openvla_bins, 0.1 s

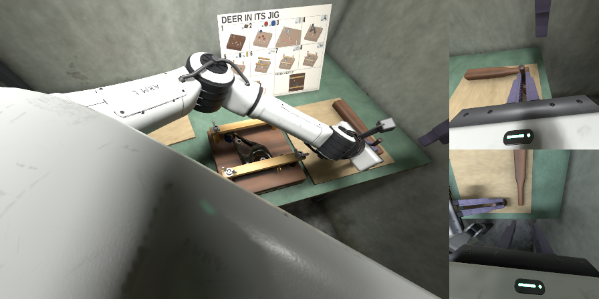R 543 -27 455, 0 52 85, 99 -10 6, 44. L 448 -6 544, 80 3 60, 33 81 -49, 9. Base. Head 31 59. Camera 539, 0 -52 -86

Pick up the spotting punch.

128 128 128 128 128 128 88 128 123 120 128 128 128 0 128 128 128 128 128
